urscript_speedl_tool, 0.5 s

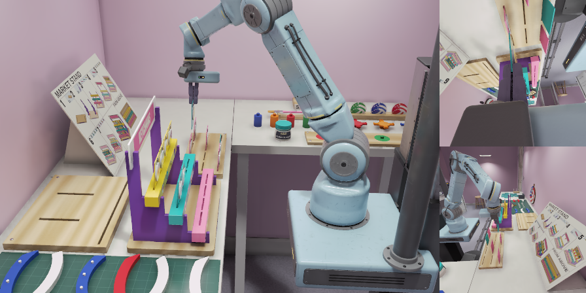R -79 480 1316, -3 97 -26, 100 1 -6, 1. Base. Camera 1498, 0 44 90, 100 0 0

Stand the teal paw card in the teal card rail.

speedl(in_tool([-0.229, 0.030, 0.042, 0.04, 0.00, -0.01]), a=5)
rq_move(255)
set_base([0.000, 0.000, 0.000])
